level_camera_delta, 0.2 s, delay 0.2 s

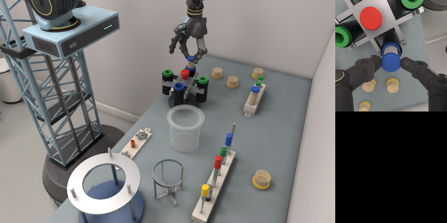R 101 544 1004, -1 100 1, -63 -1 77, 29, tips 0 -28 176, 30 95 175, 0 25 178, -30 95 176. Base. Camera 746, 0 65 76, 100 0 0

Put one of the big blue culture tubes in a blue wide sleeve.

R500527500500500500485t500508498i500500500m500490497r500500500 B500500500
